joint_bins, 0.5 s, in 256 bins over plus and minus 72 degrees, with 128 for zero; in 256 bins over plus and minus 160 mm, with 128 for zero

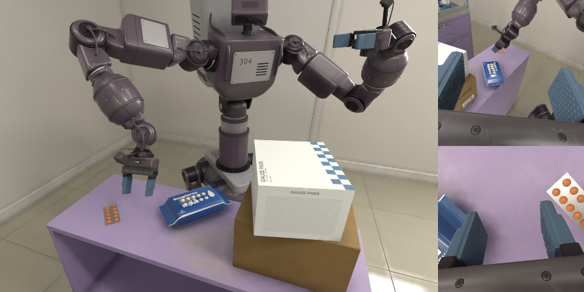R joints 33 104 -69 121 28 -42 -75, 442 -556 100, 43 -31 -85, -55 -83 2, 60. L joints 57 36 -5 109 -58 74 -36, 545 93 509, -23 -97 -7, -97 23 -5, 94. Torso joints 215. Camera 1112 -604 559, -81 39 -44, 43 90 0

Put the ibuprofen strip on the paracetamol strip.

119 136 122 112 111 173 111 164 128 128 128 128 128 128 128 255 128
